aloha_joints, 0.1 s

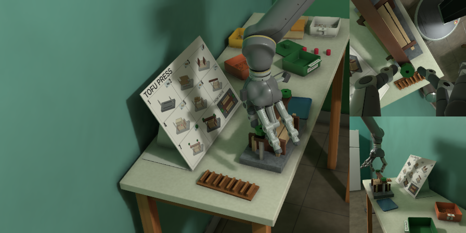R joints 13 24 31 120 -32 47 -131, 499 110 145, 0 0 -100, -86 51 0, 50, tips 0 -38 176, 30 124 157, 0 35 178, -30 122 159. Torso joints 852. Base. Camera -20 1197 1015, 51 -66 -55, -83 -54 -12
[0.230, 0.419, 0.546, 2.099, -0.552, 0.822, -2.280, 0.33, 0.000, -0.038, 0.176, 0.030, 0.124, 0.157, 0.000, 0.035, 0.178, -0.030, 0.122, 0.159, 0.852, 0.000, 0.000, 0.000]

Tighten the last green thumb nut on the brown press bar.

[0.290, 0.436, 0.619, 2.099, -0.606, 0.832, -2.581, 0.33, 0.000, -0.038, 0.176, 0.030, 0.124, 0.158, 0.000, 0.035, 0.178, -0.030, 0.125, 0.157, 0.852, 0.000, 0.000, 0.000]
